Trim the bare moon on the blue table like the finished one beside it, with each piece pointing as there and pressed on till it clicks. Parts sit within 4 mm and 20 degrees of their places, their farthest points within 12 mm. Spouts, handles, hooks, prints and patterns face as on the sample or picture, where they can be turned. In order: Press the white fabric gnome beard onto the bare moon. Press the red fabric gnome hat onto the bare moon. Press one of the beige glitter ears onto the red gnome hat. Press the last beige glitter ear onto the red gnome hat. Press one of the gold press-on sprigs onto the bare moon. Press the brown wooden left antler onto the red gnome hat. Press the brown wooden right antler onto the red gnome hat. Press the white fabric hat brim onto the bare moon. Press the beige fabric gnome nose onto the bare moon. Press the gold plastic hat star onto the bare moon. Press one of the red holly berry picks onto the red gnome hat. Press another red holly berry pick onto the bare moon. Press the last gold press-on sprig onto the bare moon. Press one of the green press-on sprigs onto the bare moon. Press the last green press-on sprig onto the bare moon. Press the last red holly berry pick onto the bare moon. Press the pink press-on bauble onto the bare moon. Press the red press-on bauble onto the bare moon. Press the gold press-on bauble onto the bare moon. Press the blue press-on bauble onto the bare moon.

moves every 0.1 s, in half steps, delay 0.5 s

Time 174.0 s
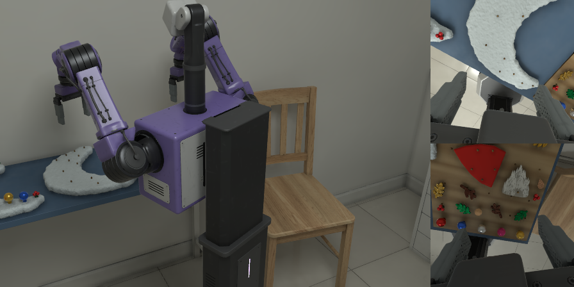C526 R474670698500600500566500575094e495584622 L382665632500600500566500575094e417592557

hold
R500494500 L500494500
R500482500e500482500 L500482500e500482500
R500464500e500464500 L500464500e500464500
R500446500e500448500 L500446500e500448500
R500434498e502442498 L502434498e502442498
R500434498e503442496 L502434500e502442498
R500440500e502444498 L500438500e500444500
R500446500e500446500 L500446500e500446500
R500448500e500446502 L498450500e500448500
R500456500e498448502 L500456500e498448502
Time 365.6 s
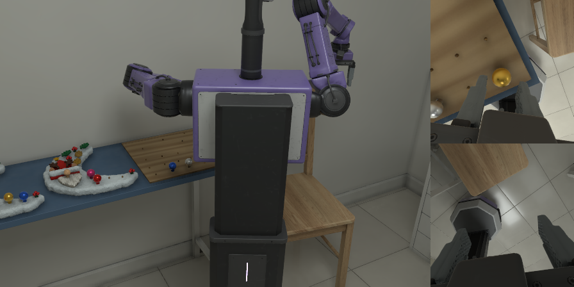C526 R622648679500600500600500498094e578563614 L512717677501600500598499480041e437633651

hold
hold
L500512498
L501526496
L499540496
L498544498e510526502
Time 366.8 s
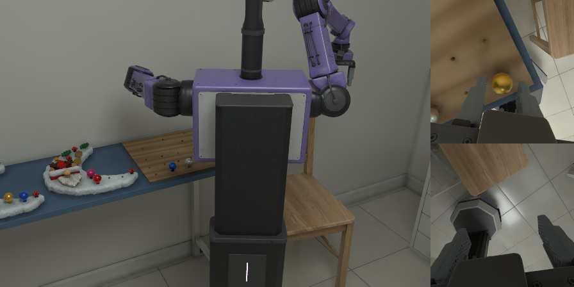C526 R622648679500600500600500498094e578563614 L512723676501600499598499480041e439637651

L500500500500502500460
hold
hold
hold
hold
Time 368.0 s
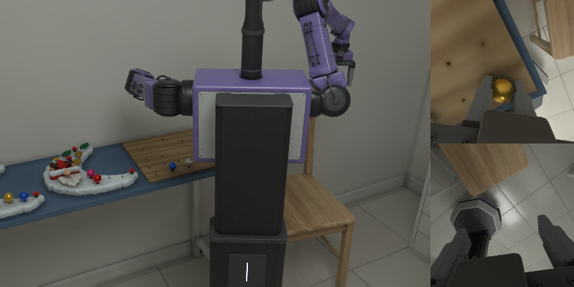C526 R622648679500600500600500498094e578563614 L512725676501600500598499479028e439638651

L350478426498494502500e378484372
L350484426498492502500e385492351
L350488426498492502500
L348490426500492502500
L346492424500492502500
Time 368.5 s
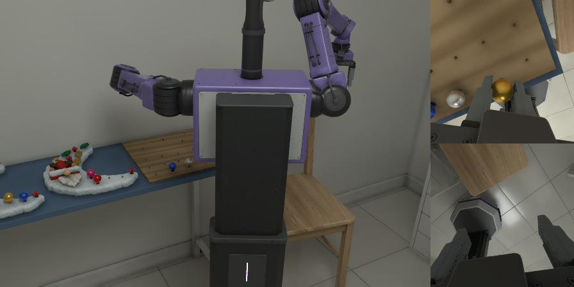C526 R622648679500600500600500498094e578563614 L495714669501600501598500481028e421631640

L346494424500492502500
L348496424498490502500
L348498426498492502500e509504309
L348500426498492502500e527498324
L346502425500494502500
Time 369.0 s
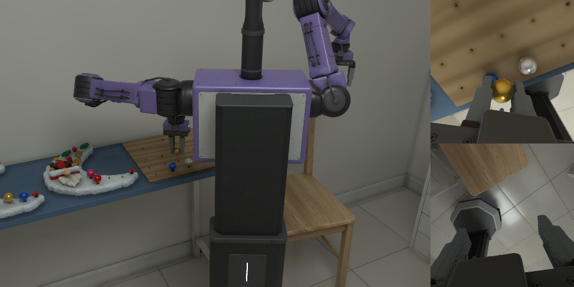C526 R622648679500600500600500498094e578563614 L464711654500600501599500486028e401630605

L348506426500494502500
L355510429500494502500
L380516441
L410520456
L447516474
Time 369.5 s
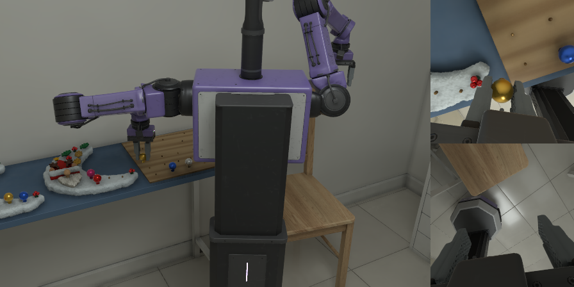C526 R622648679500600500600500498094e578563614 L432711640500600500600500492028e402630565

hold
L490502496
hold
hold
hold
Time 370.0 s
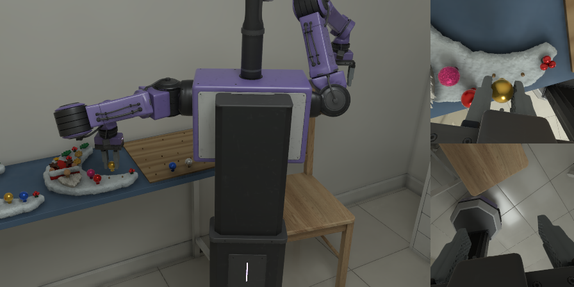C526 R622648679500600500600500498094e578563614 L409714628500600500600500495028e409630549

L500512500
L500522500500502500500
L502528500
L502526500
L500522500
L500518500
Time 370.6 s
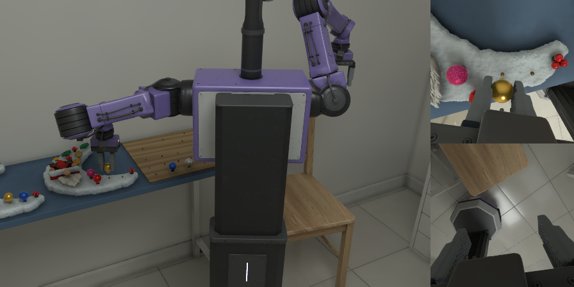C526 R622648679500600500600500498094e578563614 L408714628500600500600500495028e409630549

L500512500
hold
hold
hold
L500510500e500508502
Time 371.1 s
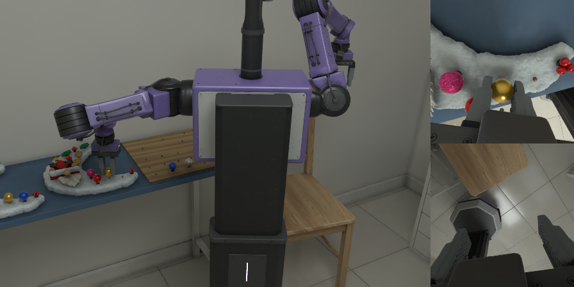C526 R622648679500600500600500498094e578563614 L408719628500600500600500494028e408631551

L500520500e497508508
L500520500e497508508
Le497504508
hold
L500518500498500498500
hold
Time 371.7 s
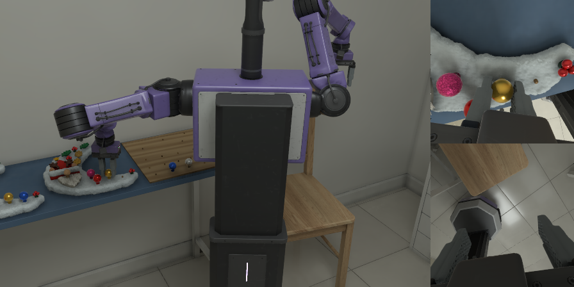C526 R622648679500600500600500498094e578563614 L408720628500600500600500494029e408632551

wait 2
L500510500
L500502500
L500500500
L500500500500500498510
L500500500500500498509
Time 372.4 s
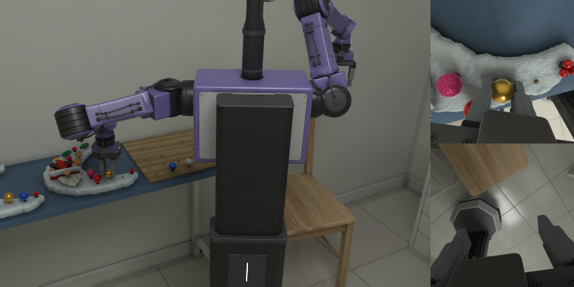C526 R622649679500600500600500498094e578563614 L408720628499600500600501494028e408632551

hold
hold
L500496500
L500478500
L506458503
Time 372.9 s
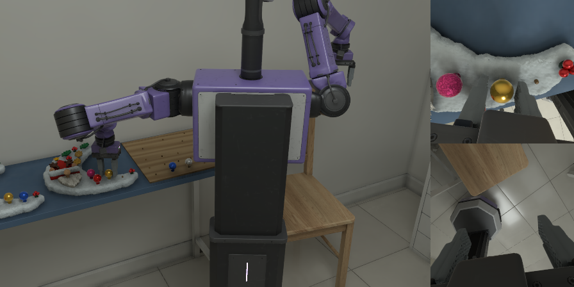C526 R622648679500600500600500498094e578563614 L408720628500600500600500494037e408632551

L530436513500502500500
L562428528500504500500
L598440544498508500500e478496539
L625462554498510500504e464500573
L638484560498512500500
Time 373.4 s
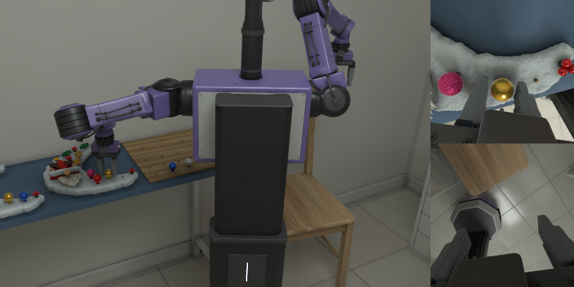C526 R622648679500600500600500498094e578563614 L408718628500600500600500494037e408631550

L642500562500512498500
L642510561500512498500
L642520561500512498500
L639530558500510498500
L629538554500508498500
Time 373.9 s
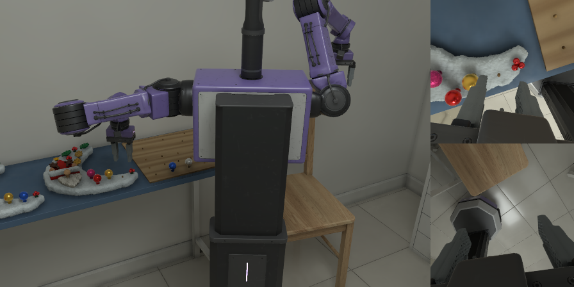C526 R622648679500600500600500498094e578563614 L427707636500600500599500489041e404630559

L600544544500506498500
L568544529
L536534516
hold
hold
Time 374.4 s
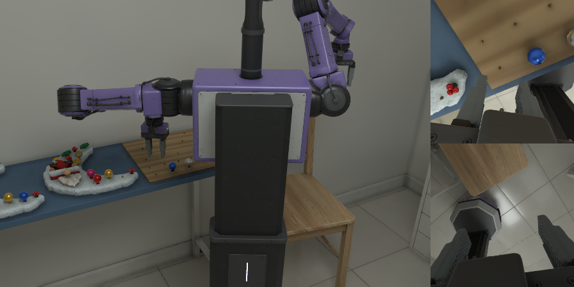C526 R622648679500600500600500498094e578563614 L456711649500600499598500481041e399630593

hold
hold
L500514502502500502500
L500528502
L500540502
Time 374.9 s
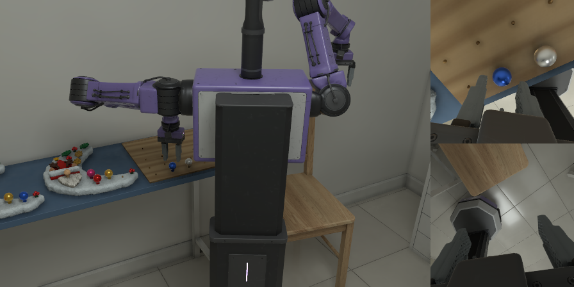C526 R622648679500600500600500498094e578563614 L465717652501600499598499480041e402631607

L500544502
L500536500
L500526500
L500514500
hold
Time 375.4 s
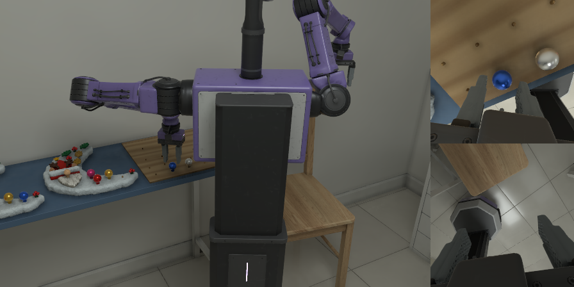C526 R622648679500600500600500498094e578563614 L465721653500600500598500480041e402631609

hold
hold
L500500500500500500460
hold
hold
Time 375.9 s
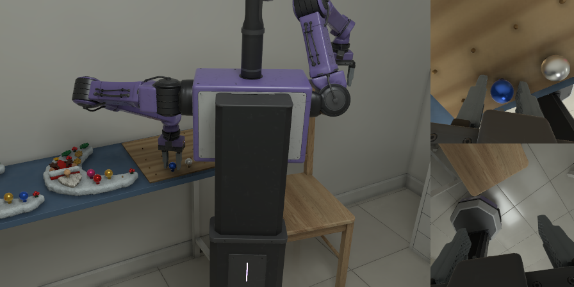C526 R622648679500600500600500498094e578563614 L465726653500600500598500480041e403632612

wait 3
L500478500
L494456497
L470430485500498500500
L440422468500494500500
L404430451500490500500
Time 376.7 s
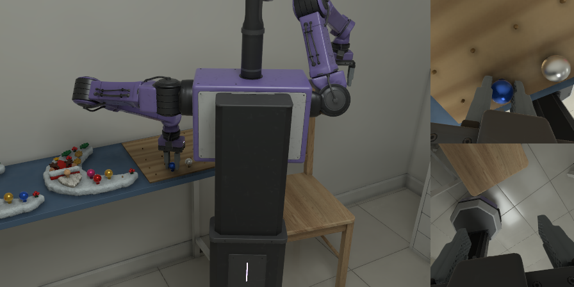C526 R622648679500600500600500498094e578563614 L465726653500600500598500480028e403632612

L382448439500488500500
L367468431500486500500e509494309
L361484428500486502500e530494322
L361498428498486502500
L369508433498488502500
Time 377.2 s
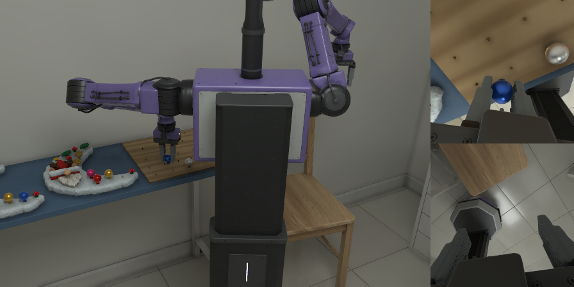C526 R622649679500600500600500498094e578563614 L457714649500600500598500482028e399630595

L395520445
L425528460500494502500
L459524477
L481514491
hold
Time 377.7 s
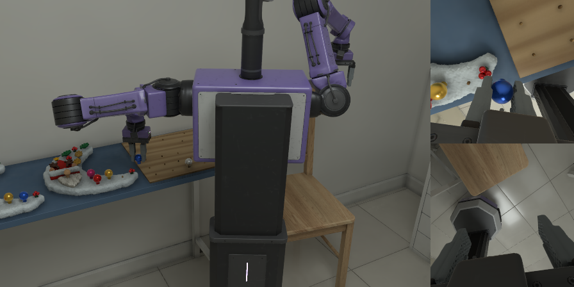C526 R622648679500600500600500498094e578563614 L430710635501600500600499492028e404629559

hold
hold
L500512500
L500524500
L500530502
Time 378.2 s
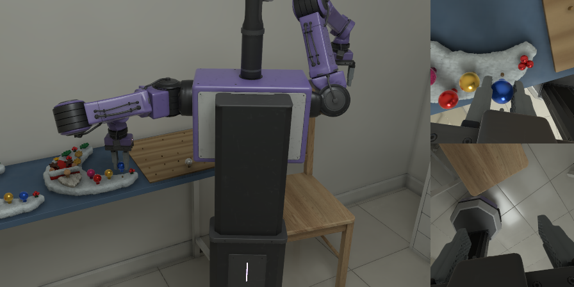C526 R622648679500600500600500498094e578563614 L420714630500600500600500494028e407629552

L500528502
L502522500
L502518500
hold
L500506500
hold
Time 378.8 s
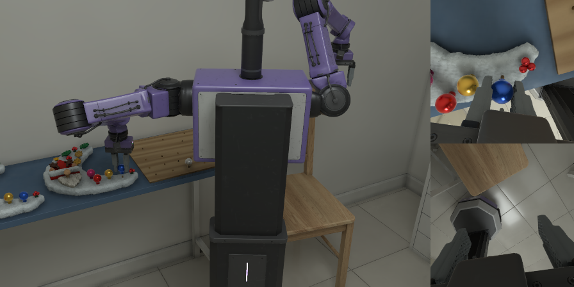C526 R622648679500600500600500498094e578563614 L420718630500600500600500494028e406630554

hold
L500510500
L500520500
hold
L500520500
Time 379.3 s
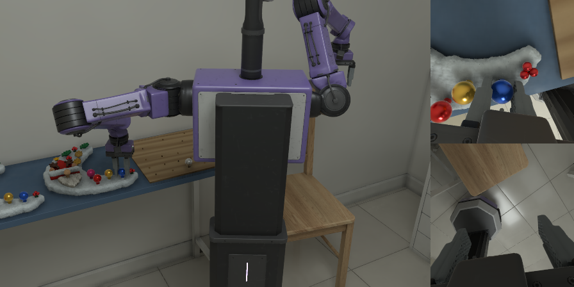C526 R622648679500600500600500498094e578563614 L420720630500600500600500494028e406630555

hold
hold
hold
L500510500
L500502500
hold
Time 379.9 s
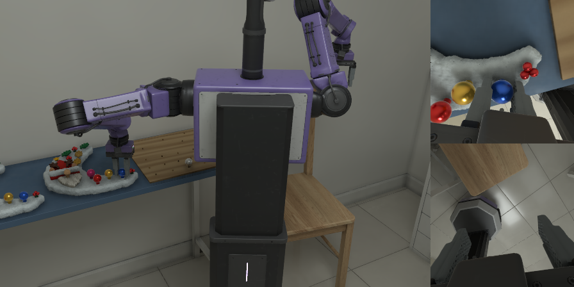C526 R622648679500600500600500498094e578563614 L420721630499600501600501494028e405630556

L500500500498500498510
L500500500498500498509
hold
L500500500
L500496500
L500476500
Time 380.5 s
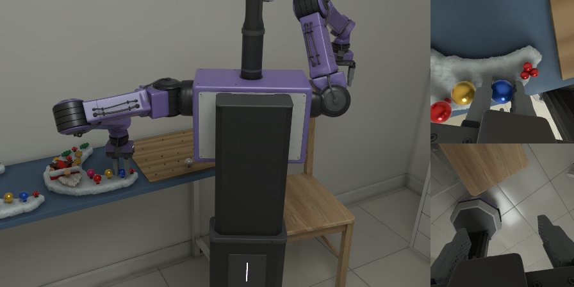C526 R622648679500600500600500498094e578563614 L420721630500600500600501494028e406630556

L496450497
L477414492500496500500
L454388483500490500500e534488440
L431372475500484500500e538486437
L417366471500480500540
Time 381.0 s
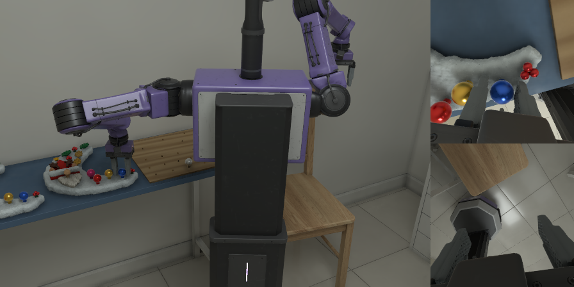C526 R622648679500600500600500498094e578563614 L420720630501600500600499494037e406630556

L408366468498478500540
L406366467498478500540
L406368467498478500517
L408376468498482500500
L419398471500486500500
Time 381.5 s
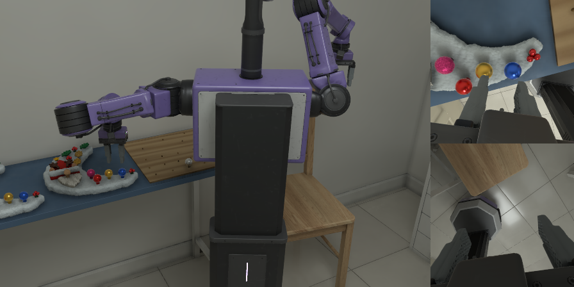C526 R622648679500600500600500498094e578562614 L413701628500600500600500500037e412627545

L437426478e502482502
L461458488500496500500e500492502
Le497500504
hold
hold
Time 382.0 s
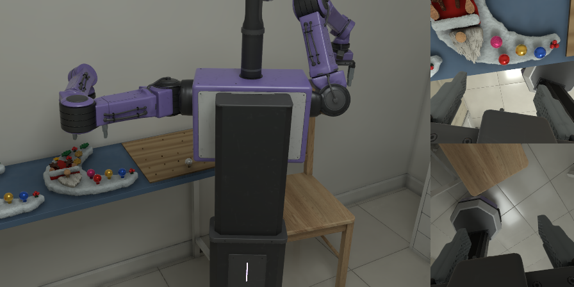C526 R622648679500600500600500498094e578562614 L393674621501600499599499515094e416619540

hold
hold
hold
hold
hold
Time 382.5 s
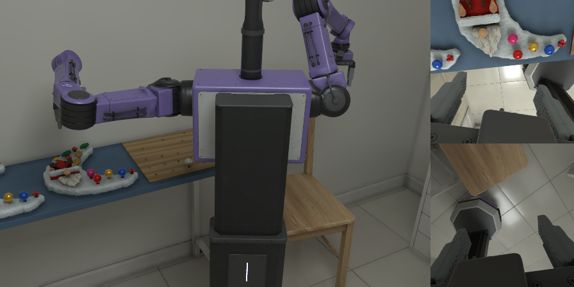C526 R622648679500600500600500498094e578563614 L387666619501600500598499517094e415619541

hold
hold
hold
hold
hold
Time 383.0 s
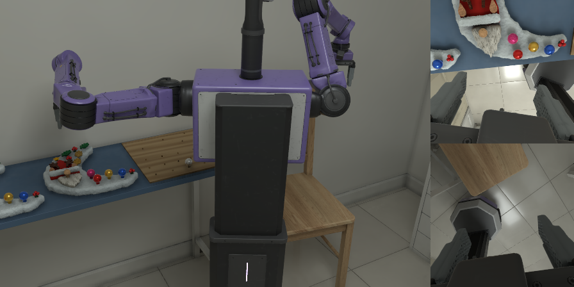C526 R622648679500600500600500498094e578563614 L387666619501600499598499517094e415619541

hold
hold
hold
hold
hold
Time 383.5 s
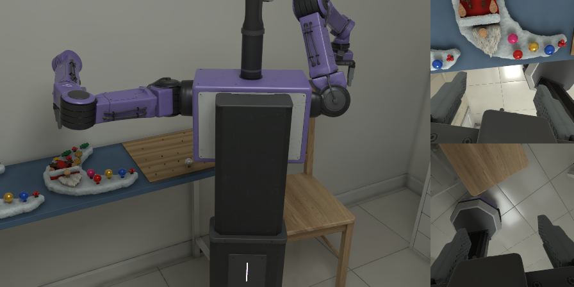C526 R622648679500600500600500498094e578563614 L387666619501600499598499517094e415619541

done
